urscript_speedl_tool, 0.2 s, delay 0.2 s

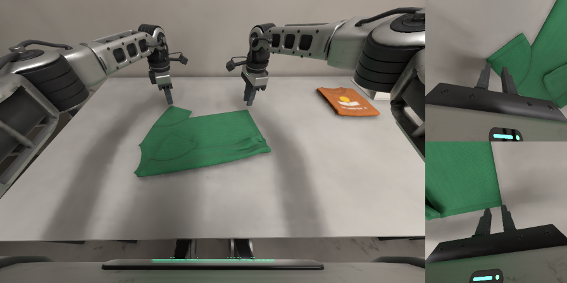R 141 339 480, 0 100 0, -22 0 97, 23. L -176 344 498, 0 100 0, 29 0 -96, 24. Base. Head 0 52. Camera 402, 0 78 62, 100 0 0

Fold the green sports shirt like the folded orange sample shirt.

speedl(in_tool([-0.004, -0.006, 0.079, 0.00, 0.00, 0.00]), a=5) # right
rq_move(203) # right
speedl(in_tool([0.000, -0.001, 0.070, 0.00, 0.00, 0.00]), a=5) # left
rq_move(199) # left
set_base([0.000, 0.000, 0.00])
set_head([0.00, 0.00])
